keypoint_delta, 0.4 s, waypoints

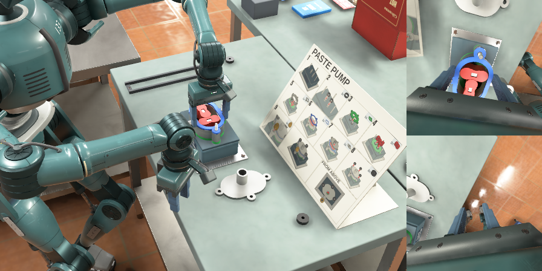R -52 900 767, 0 100 0, -45 0 -89, 37. L 20 927 1086, 0 100 0, -93 0 -37, 83. Base. Camera 1044, 0 68 74, 100 0 0

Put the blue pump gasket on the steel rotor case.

R500500500 L499504500490501494514500506
